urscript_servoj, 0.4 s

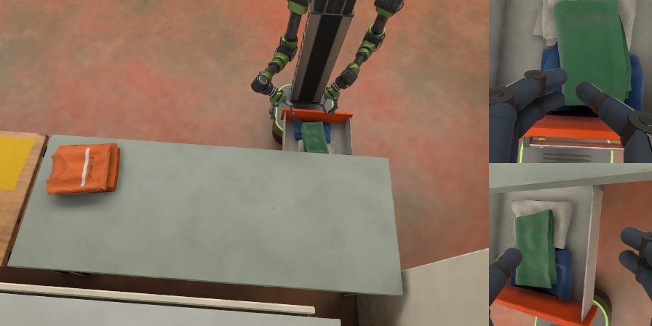R joints 26 1 107 69 -107 69, 517 -239 942, 46 37 -81, 19 -93 -32, 90, tips 0 -54 146, 12 53 147, -12 53 147. L joints -28 -23 119 28 -54 98, 406 38 854, 53 0 -85, 0 -100 0, 8, tips 0 14 146, 12 -12 147, -12 -12 146. Torso joints 663. Base. Camera 1562 -396 2599, -40 -2 -91, -8 100 2
servoj([0.4485, 0.0224, 1.8604, 1.2106, -1.8635, 1.2099]) # right
rq_move(74) # right
set_thumb([0.000, -0.054, 0.146]) # right
set_index([0.012, 0.053, 0.147]) # right
set_middle([-0.012, 0.053, 0.147]) # right
servoj([-0.4938, -0.3976, 2.0742, 0.4834, -0.9376, 1.7168]) # left
rq_move(238) # left
set_thumb([0.000, 0.014, 0.146]) # left
set_index([0.012, -0.012, 0.147]) # left
set_middle([-0.012, -0.012, 0.146]) # left
set_torso([0.663])
set_base([0.000, 0.000, 0.0000])

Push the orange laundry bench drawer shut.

servoj([0.4478, 0.0236, 1.8582, 1.2101, -1.8627, 1.2102]) # right
rq_move(73) # right
servoj([-0.7901, -0.5250, 2.0299, 0.2252, -0.6183, 2.0018]) # left
set_index([0.012, -0.012, 0.146]) # left
set_base([0.000, 0.000, 0.0002])
